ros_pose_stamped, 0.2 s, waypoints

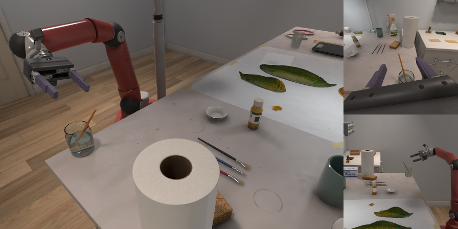R 549 -62 176, 63 70 -33, 78 -58 24, 79. Camera 1078 186 451, -82 2 -57, 3 100 -2
pose: {position: {x: 0.5494, y: -0.0618, z: 0.1760}, orientation: {x: -0.694, y: -0.426, z: -0.556, w: 0.165}}
gripper: {position: 0.0790}

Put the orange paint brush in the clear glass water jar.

pose: {position: {x: 0.5369, y: -0.0771, z: 0.1902}, orientation: {x: -0.694, y: -0.426, z: -0.556, w: 0.166}}
gripper: {position: 0.0797}
